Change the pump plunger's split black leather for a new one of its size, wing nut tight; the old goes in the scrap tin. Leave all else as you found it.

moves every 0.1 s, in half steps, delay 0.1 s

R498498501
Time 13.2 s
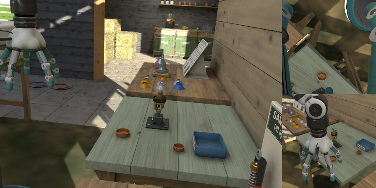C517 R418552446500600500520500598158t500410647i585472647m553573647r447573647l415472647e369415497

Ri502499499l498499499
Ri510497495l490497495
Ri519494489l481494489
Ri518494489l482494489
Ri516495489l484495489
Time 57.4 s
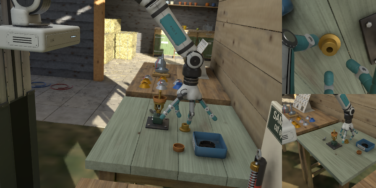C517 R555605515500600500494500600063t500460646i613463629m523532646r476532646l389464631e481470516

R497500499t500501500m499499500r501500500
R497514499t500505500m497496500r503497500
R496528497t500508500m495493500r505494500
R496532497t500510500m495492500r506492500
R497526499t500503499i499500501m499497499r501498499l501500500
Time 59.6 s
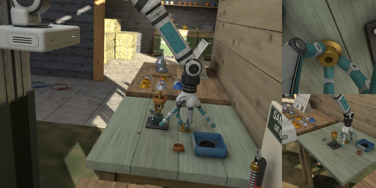C517 R555613515500600500494500600027t500478646i611464631m513517646r488517647l389464631e483477516

R497468499i494502505r503496498l507502505
R497450499t500507497i494502505m497495497r503495497l503501503
R497424499i495502504m497494497r504494497l501500500
R497406499t500508497m496494497l499500499
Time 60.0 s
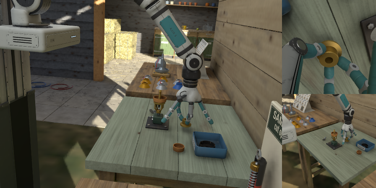C517 R555605515500600500494500600027t500478646i603467638m513518646r488518646l400468640e482472516

R494398501t500508496i498501501l501500501
R486400502l505502503
R474404510
R457412518i496501502l502501501
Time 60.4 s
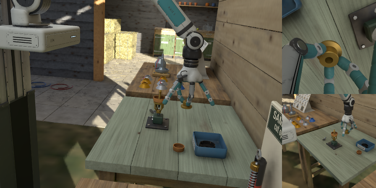C517 R553584516501600500494500600027t500479646i599468640m513518646r488517646l403468641e476456516

R439432526i495502503m497493497l502501501
R424452531i494502503l503501501
R415474535i495502503
R416488537i496501502r503494497l503501502
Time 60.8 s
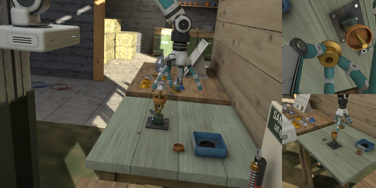C517 R539571522501600500494500600027t500479646i594470643m513517646r488517646l407470643e466439519

R432496529i496501502l504501502
R452496520
R475498507l501500500
Rl501500500
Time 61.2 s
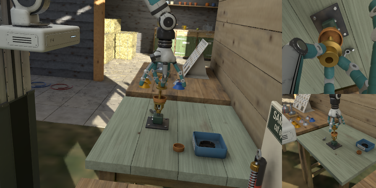C517 R526570528501600500494500600027t500479646i590471645m513517646r488517646l411471645e459431522

hold
hold
R498500501500502504500
R498504501499502507500
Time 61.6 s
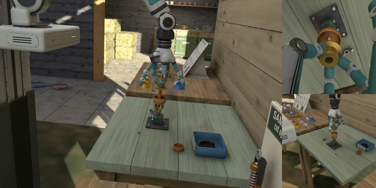C517 R526571528500600500494500600027t500479646i590471645m513517646r488517646l411471645e459431522

R498510501498500505500
R497512499
R496518497
R496526497
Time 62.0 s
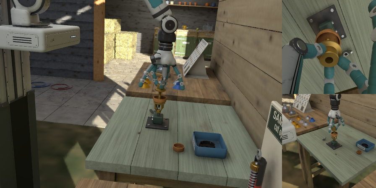C517 R526574528496600499494501600027t500479646i590471645m513517646r488517646l411471645e462434523

R497536499
R499540498
R499534498
R499522498
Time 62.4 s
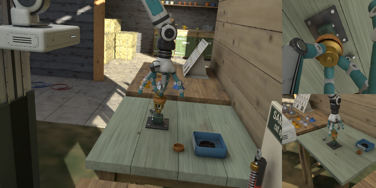C517 R526582528496600499494501600027t500479646i590471645m513517646r488517646l411471645e465438523

R497508499
hold
Ri499500500m495494496r502494497
hold
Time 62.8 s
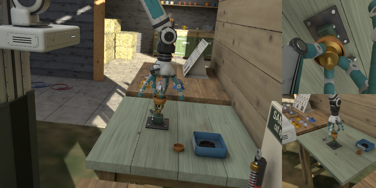C517 R526584528497600499494501600027t500479646i590471645m513517646r488517646l411471645e467440524

R496498497
hold
R497498499
hold
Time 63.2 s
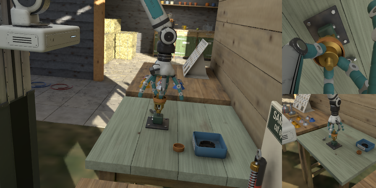C517 R526584528497600499494501600027t500479646i589471645m512517646r487517646l411471645e467440523

Rt500506497m498495498r502496498
Rt500502499m499498499r501499499
Rt500499500m500501500r500501500
R497496499m500501500
R497492499t500499500m501501500r499501500
R496476497503500496500
R497456499503500492500t500498500m502502500r498502500
